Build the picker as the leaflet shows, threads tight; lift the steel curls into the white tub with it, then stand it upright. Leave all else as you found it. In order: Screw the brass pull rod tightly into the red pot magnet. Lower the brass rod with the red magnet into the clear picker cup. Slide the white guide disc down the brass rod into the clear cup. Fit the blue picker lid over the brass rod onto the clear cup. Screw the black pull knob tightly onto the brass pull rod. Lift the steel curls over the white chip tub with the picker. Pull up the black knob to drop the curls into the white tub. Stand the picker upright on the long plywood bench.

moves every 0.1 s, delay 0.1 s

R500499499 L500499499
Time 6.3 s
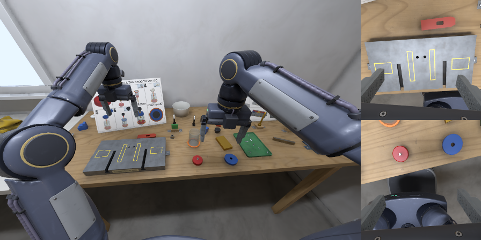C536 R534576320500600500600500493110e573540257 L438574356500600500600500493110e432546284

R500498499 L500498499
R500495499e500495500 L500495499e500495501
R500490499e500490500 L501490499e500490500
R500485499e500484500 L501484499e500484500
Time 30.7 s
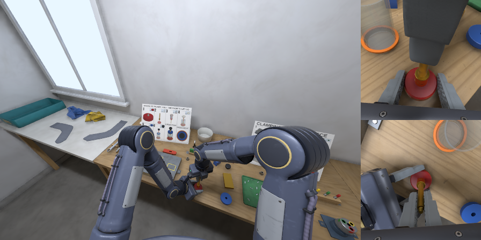C536 R526665333500600500600500507009e550548286 L528686334569564533543500410048e463574320

R500499498500561500500
R499499498500560500500e475499494
R499499499500561500500
R499499499500559500500
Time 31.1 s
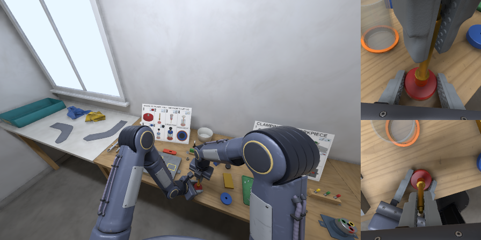C536 R526665333501600500570500428009e540547283 L528686334569564533543500410048e463574320

R500500499500560500500
R500500499500561500500
R500500499500561500500
R500500498500561500500
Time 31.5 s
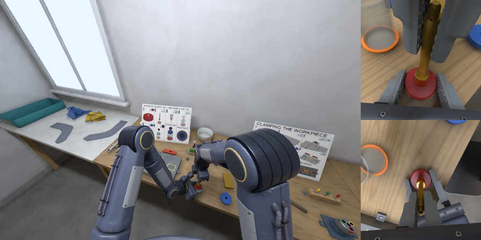C536 R526665333500600500491500400009e531548281 L528686334569565533543500410048e463574320

R500500498500560499500
R500500498500560499500
R500500499500561499500
R500500499500558500500
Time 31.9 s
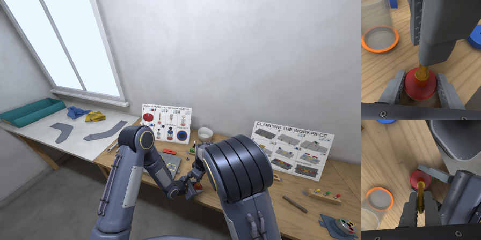C536 R526665333500600500418500443009e519551278 L528686334569564533543500410048e463574320

R500499499500540500500
R500499499500519500500
hold
hold
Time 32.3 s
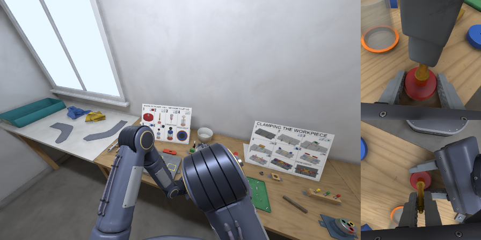C536 R526665333500600500401500486009e514553276 L528686334569564533543500410048e463574320

R500499499499500500510
hold
hold
R500499499500499500500
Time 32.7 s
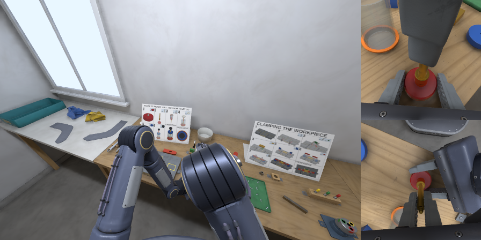C536 R526665333500600500401500486009e514553277 L528686334569564533543500410048e463574320

hold
hold
R500500499500499500500
R500500499500481500500
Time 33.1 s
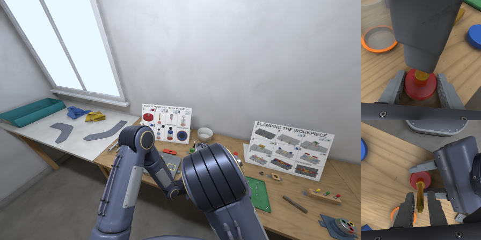C536 R525665333500600500401500485019e514553277 L528686334569565533543500410048e464574320

R500500499500458500500
R501499499500443500500
R501499499500440501500
R500499499500439501500
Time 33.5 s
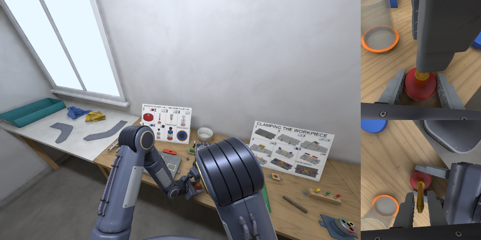C536 R526665333500600500434500425019e523550279 L528686334569565533543500410048e464574320

R500499499500439500500
R500499499500440500500
R500499499500440500500
R500500499500439500500
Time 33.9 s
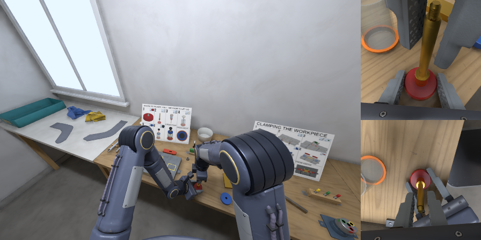C536 R526665333500600500514500401019e534548282 L528686334569565533543500410048e463574320

R500500499500439500500
R500499499499440500500
R500499499499440500500
R500499499500440500500
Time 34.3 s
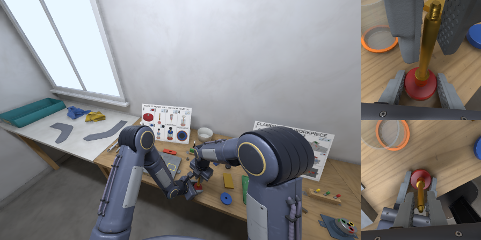C536 R526665333501600499584499446019e544548285 L528686334569565533543500410048e463574320

R500499499500440500500
R499500499500441500500
R500500499500439500500
R500499499500440500500
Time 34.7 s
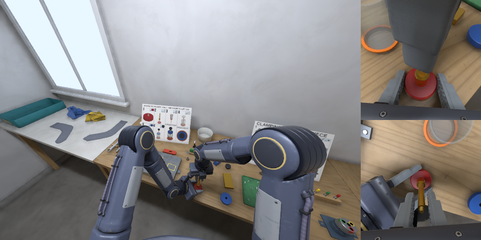C536 R525665333501600500596499530019e553549287 L528686334569565533543500410048e463574320

R500499499499440500500
R500500499499440500500
R500500499500439500500
R500500499500440500500
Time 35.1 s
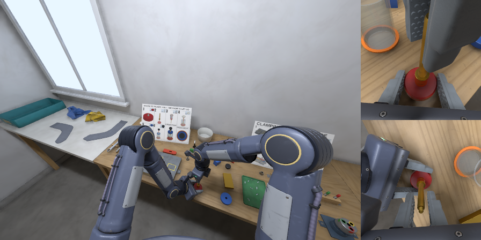C536 R526665333501600499540500592019e561551290 L528686334569565533543500410048e463574320

R500499499500440500500
R500499499500439500500
R499499499500441500481
R500500499500459500500
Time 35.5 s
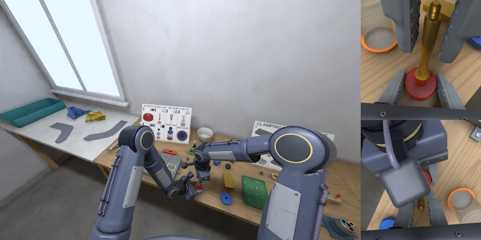C536 R525665333501600500457500590019e568554292 L527686334569565533543500410048e463574320

R500500499500481500500
hold
hold
hold
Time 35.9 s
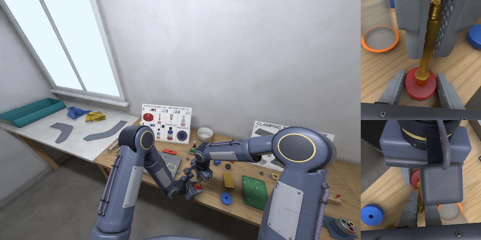C536 R526665333501600500443500582009e569555293 L528686334569564533543500410048e463574320

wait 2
R499499499500524500500
R499499499500548500500
R499499499500561500500
R499499499500561500500
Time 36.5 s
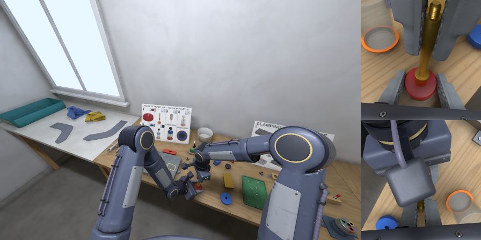C536 R526665333501600500493500600009e565553292 L528686334569564533543500410048e463574320

R499500499500561500500
R500500499500561500500
R500499499501561500500
R500499499501561500500
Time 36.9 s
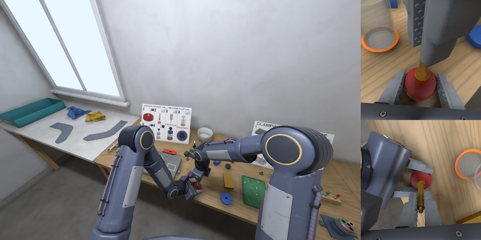C536 R526665333500600500572500570009e558550289 L528686334569564533543500410048e463574320

R499499499500560500500
R499499499500561500500
R499499499500561500500
R500500499500560500500
